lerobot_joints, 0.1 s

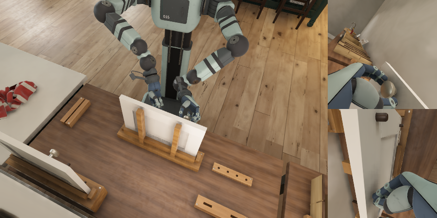R joints 100 14 69 86 29 20 123, 646 63 293, 82 57 -1, -1 0 -100, 0, tips 11 34 104, 19 38 104, 5 41 105, -9 35 51. L joints 91 27 52 93 -2 94 36, 656 186 287, 98 -17 1, -17 -98 -1, 37, tips 12 -15 104, 20 -64 105, 5 -64 105, -8 -34 55. Torso joints 815. Base. Camera 1141 186 1007, -57 -12 -81, -25 97 4
{"right_j1.pos": 99.9, "right_j2.pos": 14.0, "right_j3.pos": 69.0, "right_j4.pos": 85.5, "right_j5.pos": 29.3, "right_j6.pos": 20.3, "right_j7.pos": 122.7, "right_grip.pos": 0, "right_thumb_x.pos": 11.0, "right_thumb_y.pos": 33.5, "right_thumb_z.pos": 103.8, "right_index_x.pos": 19.3, "right_index_y.pos": 38.3, "right_index_z.pos": 104.2, "right_middle_x.pos": 4.6, "right_middle_y.pos": 41.1, "right_middle_z.pos": 104.7, "right_ring_x.pos": -8.6, "right_ring_y.pos": 35.0, "right_ring_z.pos": 51.1, "left_j1.pos": 90.6, "left_j2.pos": 26.5, "left_j3.pos": 52.2, "left_j4.pos": 93.0, "left_j5.pos": -1.7, "left_j6.pos": 93.6, "left_j7.pos": 35.7, "left_grip.pos": 46, "left_thumb_x.pos": 12.3, "left_thumb_y.pos": -14.5, "left_thumb_z.pos": 104.1, "left_index_x.pos": 20.0, "left_index_y.pos": -63.9, "left_index_z.pos": 105.2, "left_middle_x.pos": 5.3, "left_middle_y.pos": -64.2, "left_middle_z.pos": 105.1, "left_ring_x.pos": -8.2, "left_ring_y.pos": -33.9, "left_ring_z.pos": 55.3, "t1.pos": 815.4, "forward.pos": 0.0, "left.pos": 0.0, "turn_left.pos": 0.0}

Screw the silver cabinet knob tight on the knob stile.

{"right_j1.pos": 99.9, "right_j2.pos": 14.0, "right_j3.pos": 69.0, "right_j4.pos": 85.2, "right_j5.pos": 29.2, "right_j6.pos": 20.1, "right_j7.pos": 122.5, "right_grip.pos": 0, "right_thumb_x.pos": 11.7, "right_thumb_y.pos": 36.8, "right_thumb_z.pos": 103.0, "right_index_x.pos": 20.2, "right_index_y.pos": 40.8, "right_index_z.pos": 104.3, "right_middle_x.pos": 5.3, "right_middle_y.pos": 39.3, "right_middle_z.pos": 104.5, "right_ring_x.pos": -8.5, "right_ring_y.pos": 35.0, "right_ring_z.pos": 51.2, "left_j1.pos": 90.5, "left_j2.pos": 26.4, "left_j3.pos": 52.1, "left_j4.pos": 92.8, "left_j5.pos": -1.6, "left_j6.pos": 93.6, "left_j7.pos": 35.7, "left_grip.pos": 35, "left_thumb_x.pos": 12.3, "left_thumb_y.pos": -18.4, "left_thumb_z.pos": 104.1, "left_index_x.pos": 20.0, "left_index_y.pos": -59.0, "left_index_z.pos": 105.2, "left_middle_x.pos": 5.3, "left_middle_y.pos": -59.4, "left_middle_z.pos": 105.1, "left_ring_x.pos": -8.2, "left_ring_y.pos": -33.7, "left_ring_z.pos": 55.4, "t1.pos": 815.4, "forward.pos": 0.1, "left.pos": 0.2, "turn_left.pos": 0.0}
